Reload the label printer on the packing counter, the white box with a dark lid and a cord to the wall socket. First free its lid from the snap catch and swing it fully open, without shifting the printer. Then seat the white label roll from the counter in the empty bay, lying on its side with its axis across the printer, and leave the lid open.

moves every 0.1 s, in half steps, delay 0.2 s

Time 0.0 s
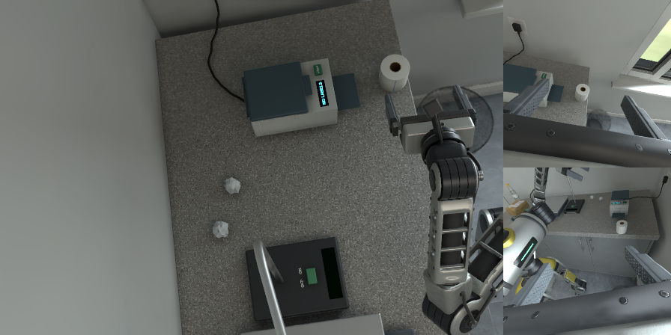C571 R673743418422548460453498588110e757767408 L550754365492548587600500509110e561785273

hold
L497502501
L492506506498498493500e494500506
L482512515495494483500e481498517
L471522528492488476500e472496526
L461532539488484468500e464494536
L453544549484478462500e458494547
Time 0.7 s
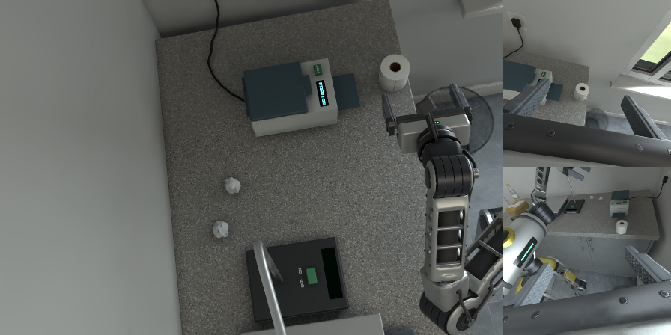C571 R673743418422548460453498588110e757767408 L548756367493550586599494511110e559785275

L447556560479472458500e451494561
L446568568473466456500e449488571
L449578573466460458500e449486577
L450586574461452465500e453476585
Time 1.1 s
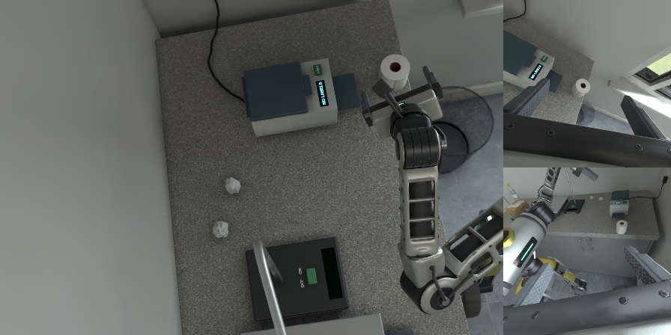C571 R673743418422548460453498588110e757767408 L538765377495562579591470529110e550783285

L451590572457446472500e458474593
L452586564455440482500e467466594
L454578552457436495500e474462591
L454566541461436507500
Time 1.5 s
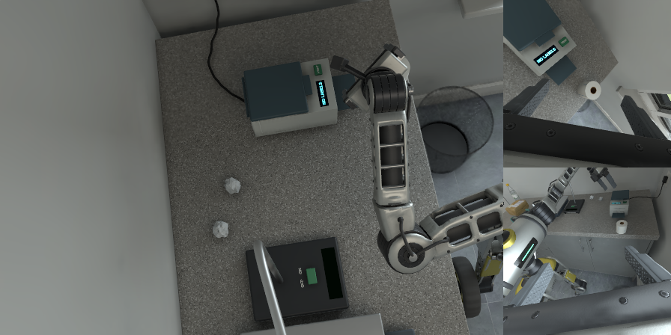C571 R673743418422548460453498588110e757767408 L527783393492583556565462566110e540779304

L453550532469438516500
L452532521474442525500
Re498500499 L455516514479448529500e502462566
L461504509485454531500e505460551
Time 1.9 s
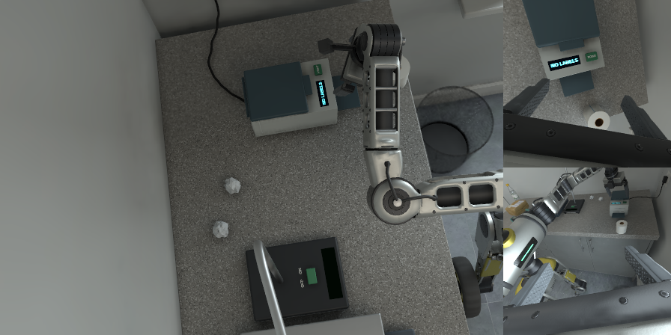C571 R673743418422548460453498588110e757767408 L517798403471593522526486595110e536771323

L466492505492464529500e506468543
L476494502494474523500e506482532
L485494501497486516500
L494498500499494508500
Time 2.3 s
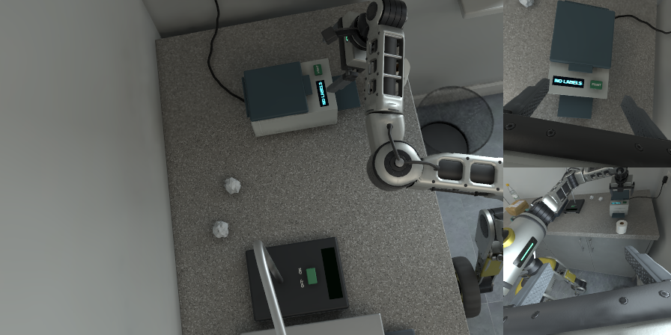C571 R673743418422548460453498588110e756768408 L509799405449586497493500600110e537764335

hold
hold
L491516495500500500460
L479534486500500500460
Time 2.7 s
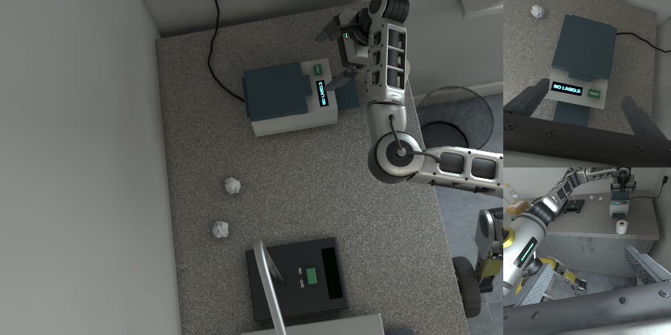C571 R673743418422548460453498588110e756767408 L507798405443582492486500599110e537763338

L469552479499500497463
L468558478
L474552484
L484540492
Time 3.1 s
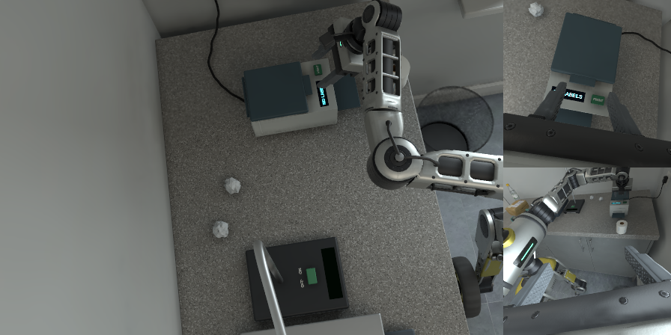C571 R673743418422548460453498588110e756767408 L503805403443582492486500599062e537765335

L491526497
L496512499
hold
hold
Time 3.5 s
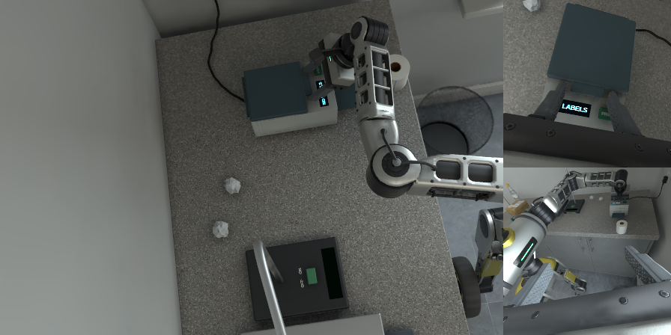C571 R673743418422548460453498588110e756767408 L499814400444582492486500599062e536768333

L502500501500500500478
hold
hold
hold
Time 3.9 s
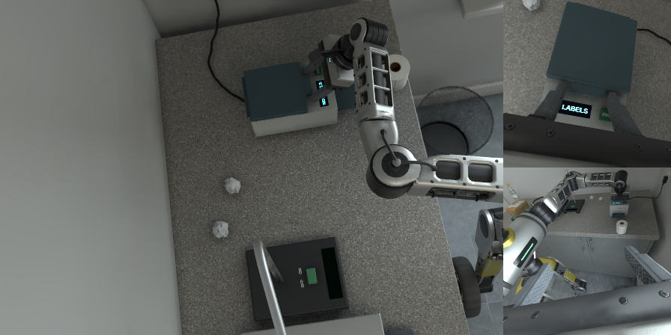C571 R673743418422548460453498588110e756767408 L499814400444582492486500599058e536768333

L500498500
L500492500
L500486500501500503500
L498474499501500504500
L496464499500500506500
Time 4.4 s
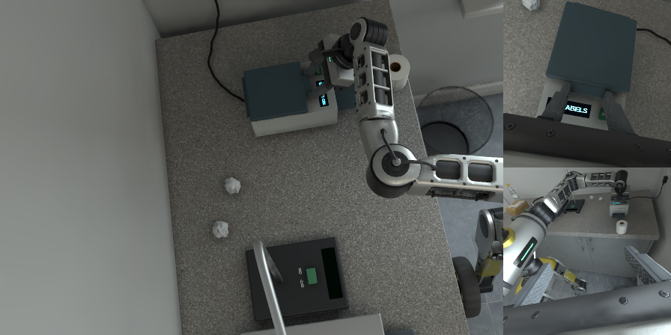C571 R673743418422548460453498588110e756767408 L499814400444582492486501599049e536768333

L492456497499500508500
L488450498499500510505
L480444497499502510500
L474440495498502512500
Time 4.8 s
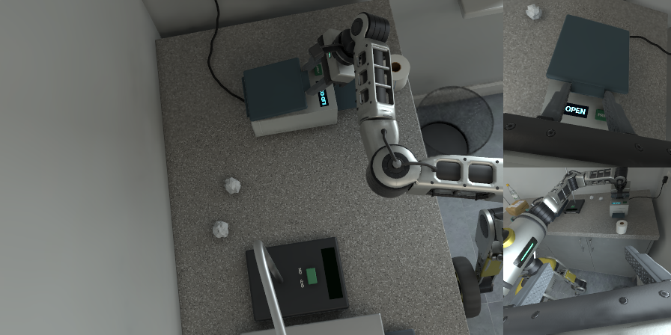C571 R673743418422548460453498588110e756767408 L498807400441580492486500599050e536767333

L466438494497500514500
L460440494497500514500
L454444492499500515500e502482505
L448450492498500516500
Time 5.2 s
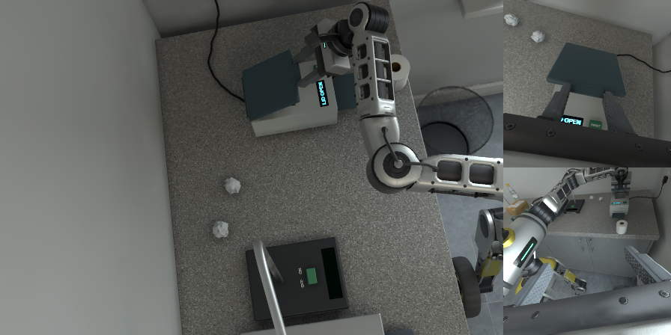C571 R673743418422548460453498588110e756767408 L492795400435575491487501599050e536765334

L441456492498500518500
L438462491498500518500
L433470491498500518500
L431476490498500518500
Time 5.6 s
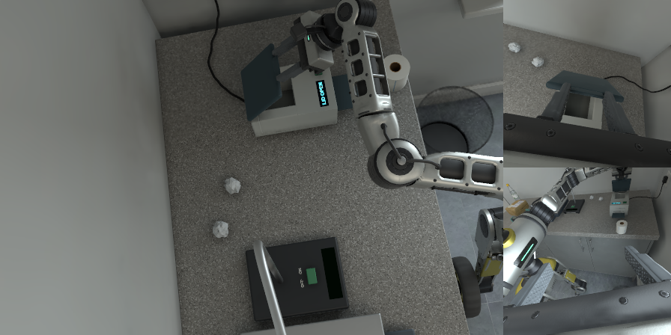C571 R673743418422548460453498588110e756767408 L481784398427568490486500599049e537763335

L433484491498502518500
L435492492498500518500
L441498492497500516500
L449502495497500514500
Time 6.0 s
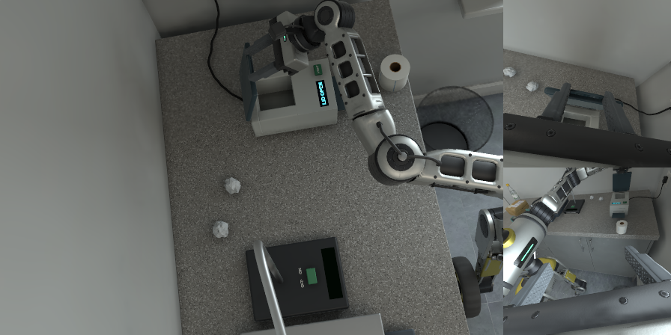C571 R673743418422548460453498588110e756767408 L466778396419558489486500599050e537762336

L462504495499500510500
L472504496499500508500
L482504498
L489502500
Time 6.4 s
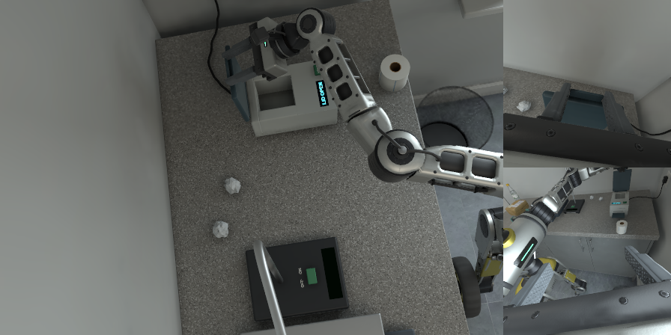C571 R673743418422548460453498588110e756767408 L456778394414549488486500599050e537762338

L496502501499502502500
hold
hold
L497502501500500500512
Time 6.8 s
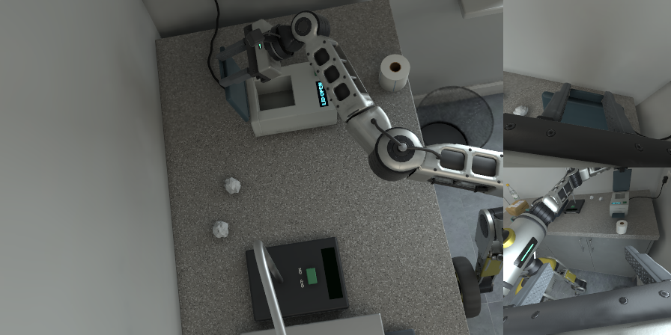C571 R673743418422548460453498588110e756767408 L453779394413547488487500599050e537763339

hold
hold
hold
L504498499
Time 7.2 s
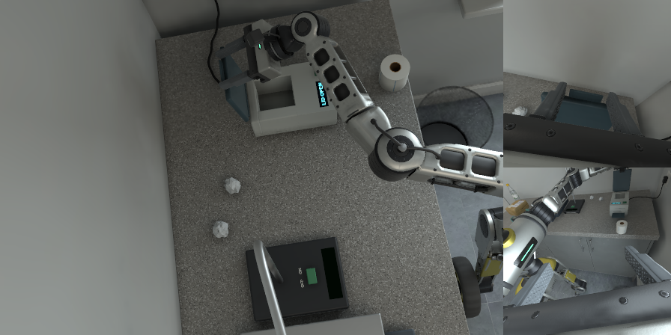C571 R673743418422548460453498588110e756767408 L453779394412547488487500599062e537763339

L525492502
L549482507499502497500
L577478510499506496500
L597482513499510496530
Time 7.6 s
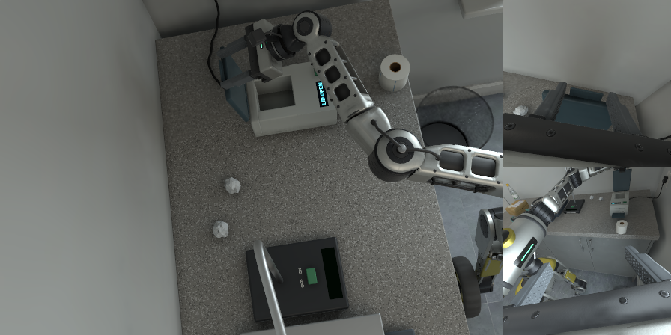C571 R673743418422548460453498588110e756767408 L455778394413547488487500599062e537763338

L608500513498514493500
L610518514499516491500
L609530511498518489500
L607538510496520488500
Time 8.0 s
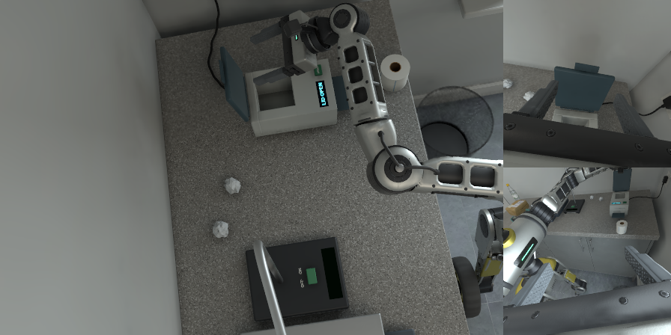C571 R673743418422548460453498588110e756767408 L474775397413550495494501600092e536765331

L607540510498520489500
L609542509498520487500
L609542509496520486500
L610540512496520488500
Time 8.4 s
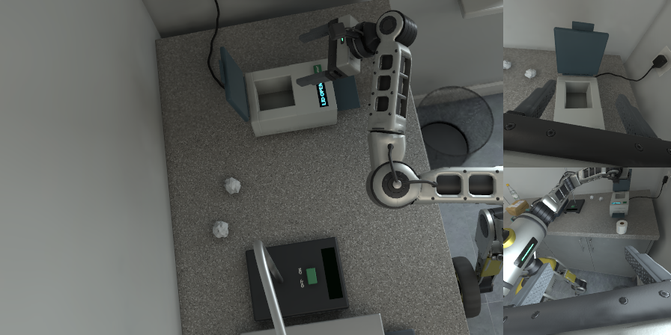C571 R673743418422548460453498588110e756767408 L498782399417556506509502600092e536769326

L610542512498520489500
L611542510498520487500e502486511
L611540510496522486500e502482520
L610540512496522486500e504476531
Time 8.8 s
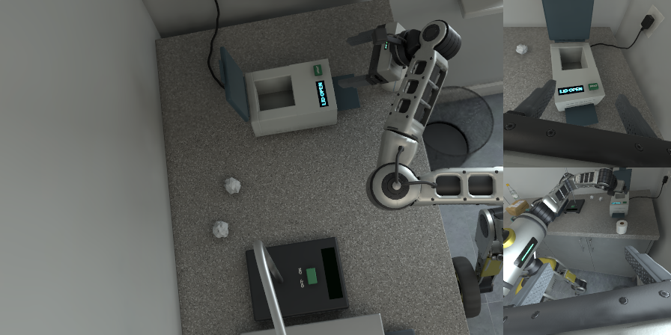C571 R673743418422548460453498588110e756767408 L521791401424562517524503597092e536770326

L609544511496520488500
L604550512498520489500
L588568516498520489500
L563582520498516489500
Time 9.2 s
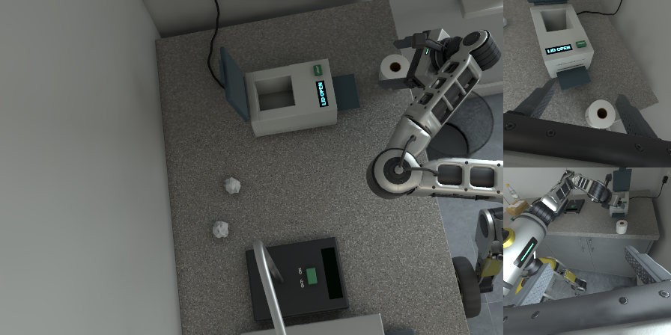C571 R673743418422548460453498588110e756767408 L545800403433569527539502592092e536765332

L536578519499512491500
L516562514499508496500
L506534508
L501512503
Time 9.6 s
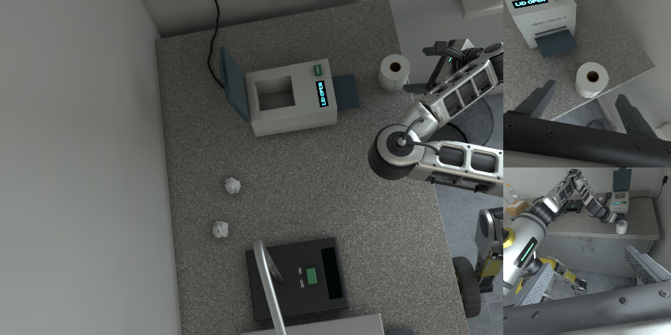C571 R673743418422548460453498588110e756767408 L559815407441574534550500587092e538764341

hold
hold
L487516508500500500494
L472536518e500504500
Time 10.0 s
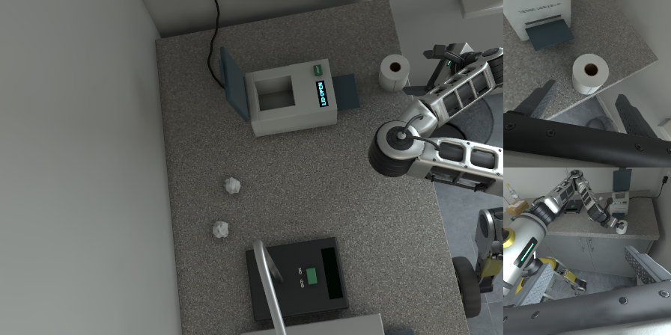C571 R673743418422548460453498588110e756767408 L560820408442574534551500586092e538765343

L460552524e497512497
L456556529e496520499
L459554526e497518501
L467544520
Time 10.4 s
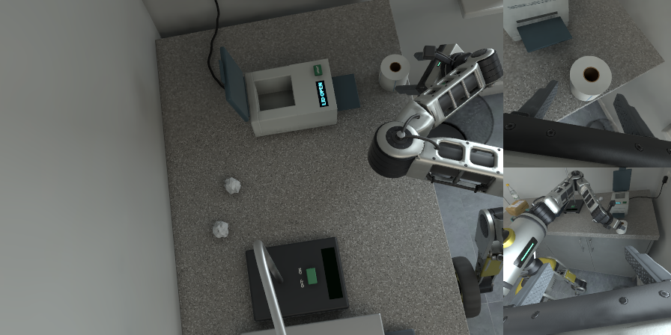C571 R673743418422548460453498588110e756767408 L554826411442574534551500586086e538767343

L481524512
hold
hold
L503500499501500498460
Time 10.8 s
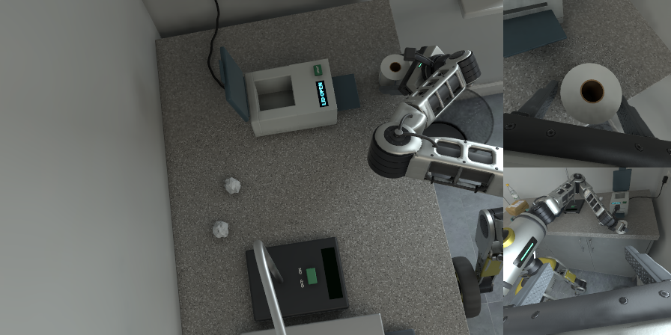C571 R673743418422548460453498588110e756767408 L547836416442574534551500586086e538769344

L500500500501500498460
L500500500500500500460
L500500500500500500490
L500500500500500500490
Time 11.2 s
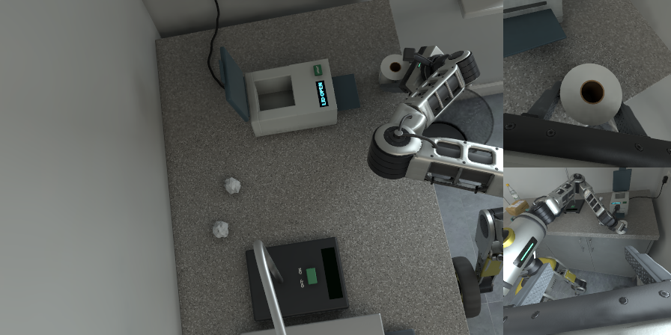C571 R673743418422548460453498588110e756767408 L547836416443574534551500586066e537769343

L500500500500500500490
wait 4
L501486498503494492500
L500470494505488485500
L500456489510484478500
L500454483513480475500
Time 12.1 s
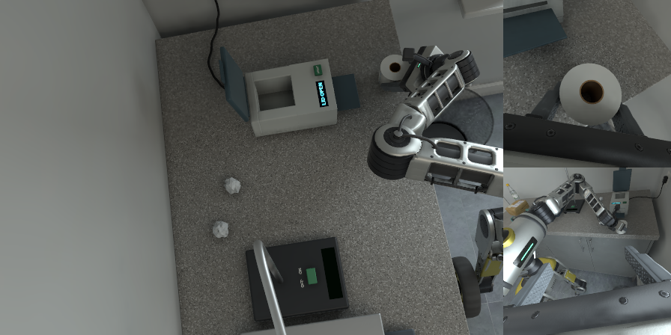C571 R673743418422548460453498588110e756767408 L547835415444575534550498587066e537769342

L497462480514478473500
L495476477513478471500
L494488475513478471500
L495494473514478473500
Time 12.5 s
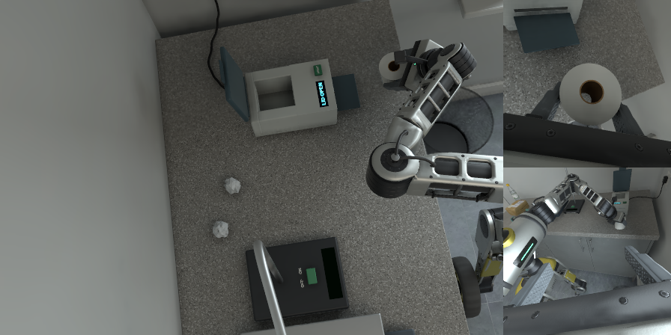C571 R673743418422548460453498588110e756767408 L547826412454582533535482592066e536770333

L494500468514478473500
L494502468514480471500
L494502468513480471500
L494502470512478472500e513530445
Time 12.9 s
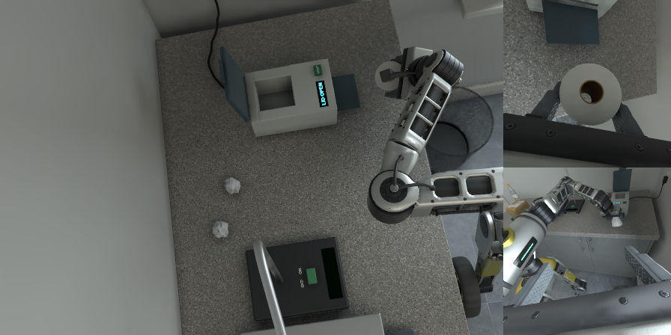C571 R673743418422548460453498588110e756767408 L546825406466587535514468594066e536774320

L494502470512478472500
L494502470513478471500
L494500470514478471500
L494500470514478473500
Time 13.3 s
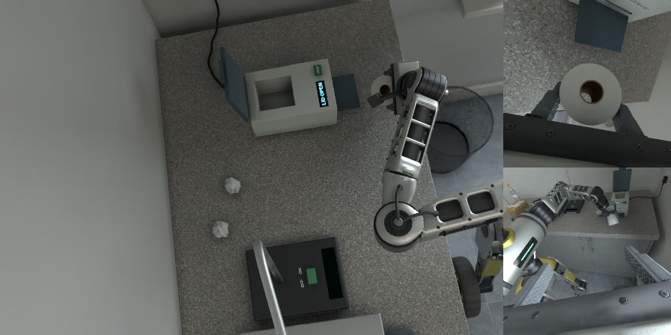C571 R673743418422548460453498588110e756767408 L544825399480590539491458590066e539780308

L494500470512480472500
L494500470512480472500e529534453
L493500472514478471500
L493500472514478471500
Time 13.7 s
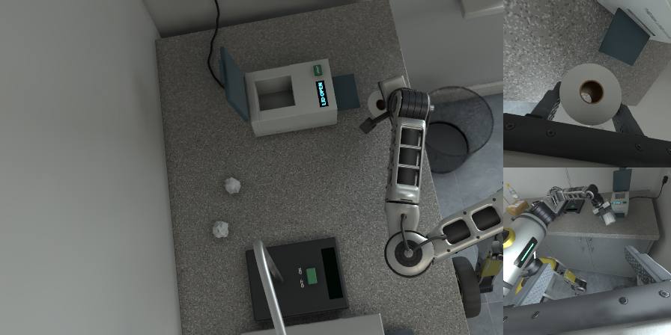C571 R673743418422548460453498588110e756767408 L543825393492588546467454583066e544786296

L492500469512478472500
L492500469512478472500
L491498471513478471500e537532468
L493500472513480471500
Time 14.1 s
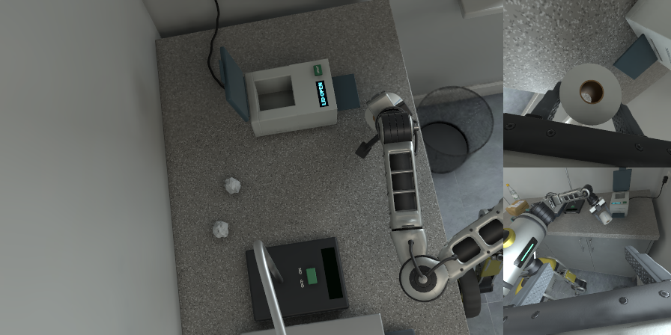C571 R673743418422548460453498588110e756767408 L541826387503584554445456571066e551792287

L494506475512480472500
L493512476514478473500
L494522481514478471500
L495530483512480472500e530506475
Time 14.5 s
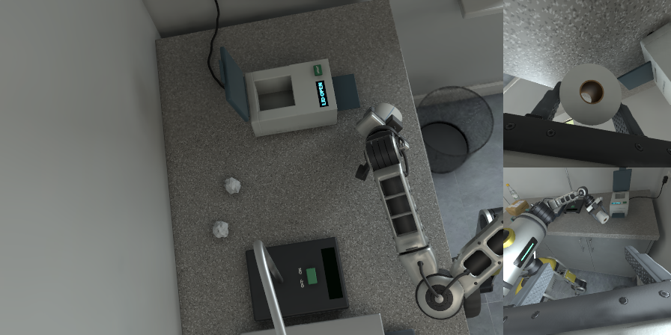C571 R673743418422548460453498588110e756767408 L540826381510578562428463558066e559799280

L498532489511482476500e519488477
L497528490509486482500e513486481
L498518495506492489500e506488489
L499510497501496496540e499488496
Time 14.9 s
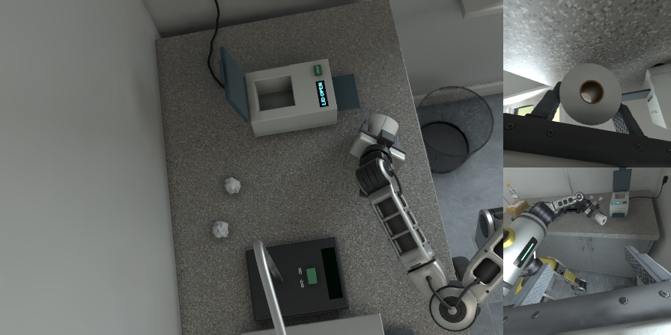C571 R673743418422548460453498588110e756767408 L539832377515568572412476541066e565800275

L500504500500500500540e496490499
L500502500500500500530
hold
hold
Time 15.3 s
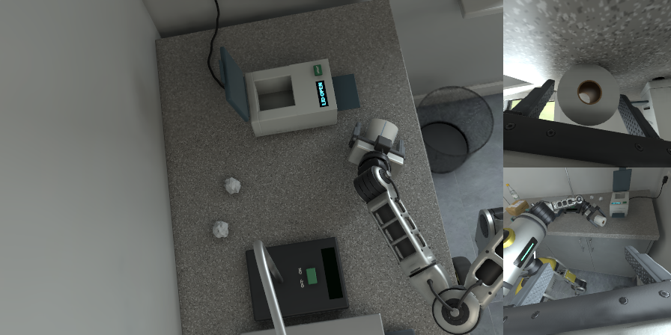C571 R673743418422548460453498588110e756767408 L538835376515565574409479537107e566798273

hold
L505474498496504505500e489466494
L508448494492510512500e484448492
L513430494490516518500
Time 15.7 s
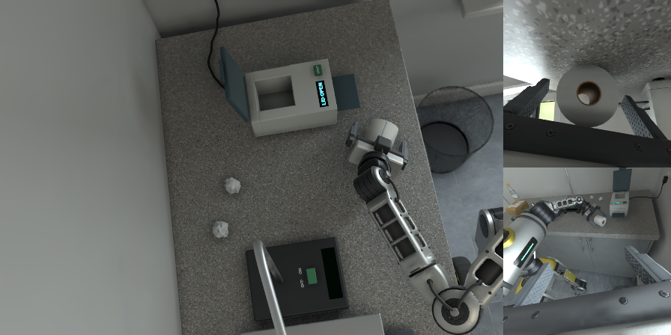C571 R673743418422548460453498588110e756767408 L538834376515565574409479537110e566798273

L511426493488520521500
L508444496485522524500
L503468499484524526500
L500486500486524527500e479484516
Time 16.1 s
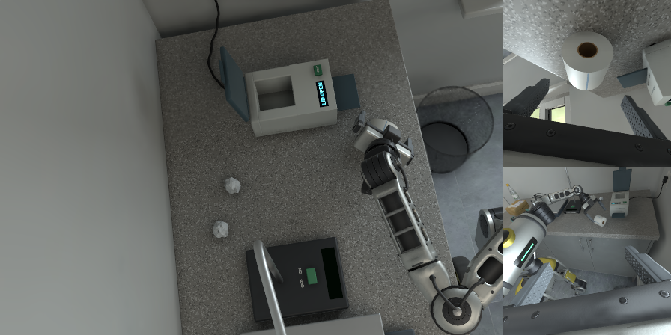C571 R673743418422548460453498588110e756767408 L540819375514574566419471550110e562787272

L498496499486522527500e481488517
L496500499484522526500
L496502499484524526500
L496502499484524526500
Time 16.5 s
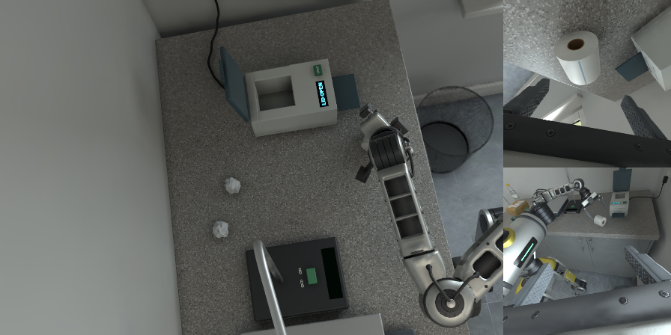C571 R673743418422548460453498588110e756767408 L540817375509583555436462567110e558783276

L496500499484522526500
L496500501484522526500
L496500501484524526500e483492517
L496500501484524526500
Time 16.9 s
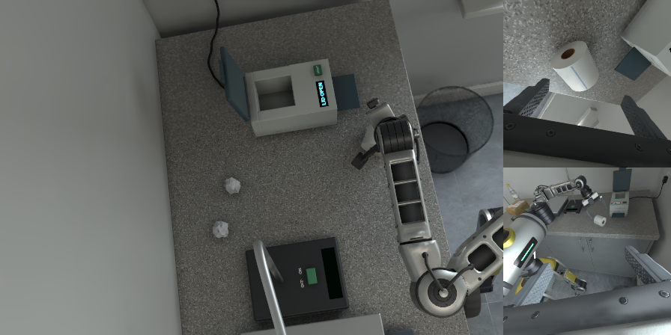C571 R673743418422548460453498588110e756767408 L540817374500590544456460581110e554779279

L496498501486522527500
L496500499486522527500
L496500501484522526500
L496498501484522526500
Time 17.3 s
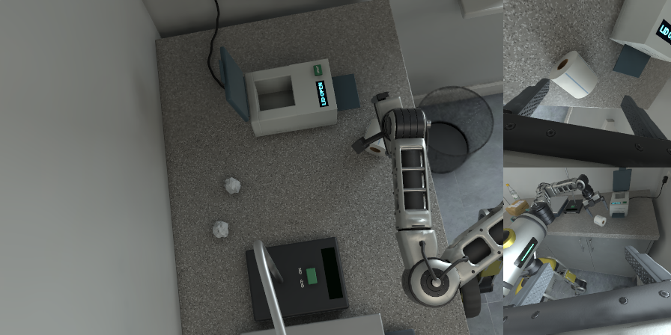C571 R673743418422548460453498588110e756768408 L539817374489593535480463591110e550776284

L496500501484524526478
L494500500484524526500
L496500501484522526500
L496502501484522526500
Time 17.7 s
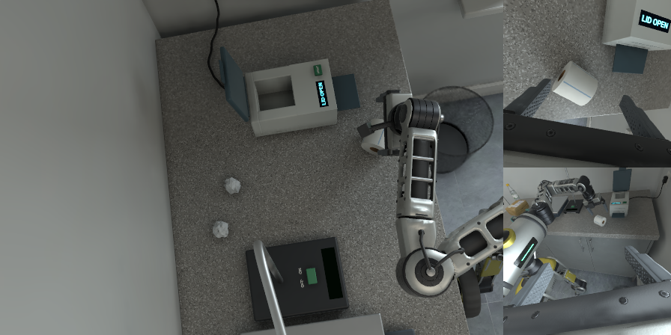C571 R673743418422548460453498588110e756768408 L538817374475593527503473596090e548773287

L497504501484524526500
L497504501486524527500e492498512
L498502499486522527500
L498502499488518523500
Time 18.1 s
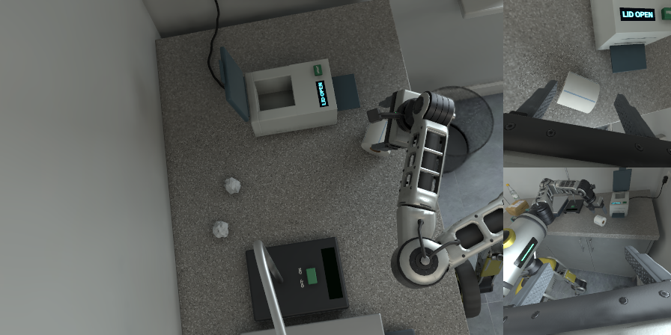C571 R673743418422548460453498588110e756768408 L537817375461589522524487596088e545771291

L498504499490516518500
L499502502494510511500
hold
L500500500
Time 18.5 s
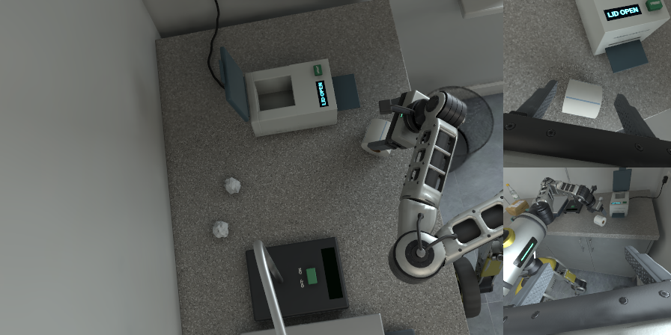C571 R673743418422548460453498588110e756767408 L536818375450584521538499593088e544770293

hold
L500502500500500500490
L501510498
L503520497
L503526497
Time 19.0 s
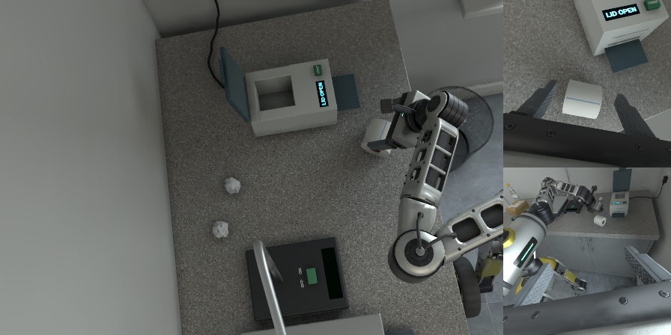C571 R673743418422548460453498588110e756767408 L536818375450584521538500592078e544770294

L501524498500502500500
L501518498
L501508498
L502504501
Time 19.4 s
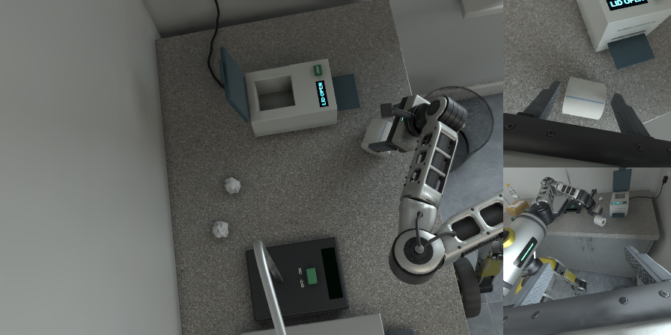C571 R673743418422548460453498588110e756767408 L537823374450584521539500592078e544769294

hold
hold
L498500499500500500460
L500500500500500500460
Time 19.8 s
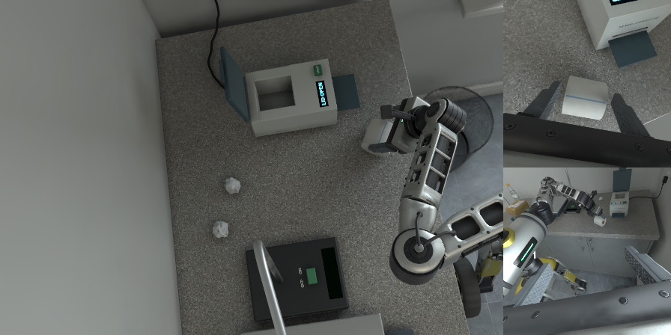C571 R673743418422548460453498588110e756767408 L537824374450584521539500592078e544769294

L500500500500498500460
L500500500500500500490
L498496499500500500490
L490478503500496500490
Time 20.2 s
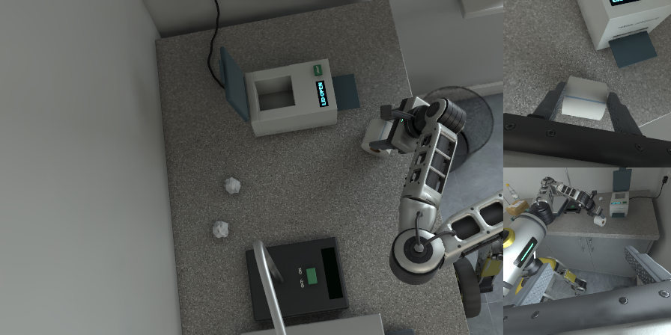C571 R673743418422548460453498588110e756767408 L537824374450584521539500592063e544769294

L480454508500490500500
L471428511500486500500
L461410514500482500500e485514531
L451408519500480500500
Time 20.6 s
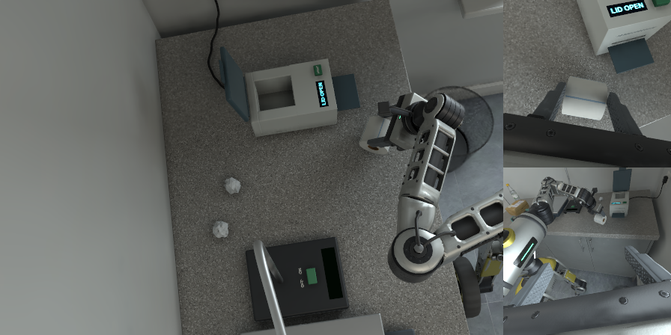C571 R673743418422548460453498588110e756767408 L535819375449584519536500593063e544770295

L443414522500480500500
L429430526501478503500
L417448532501476503500
L406470537499478502500
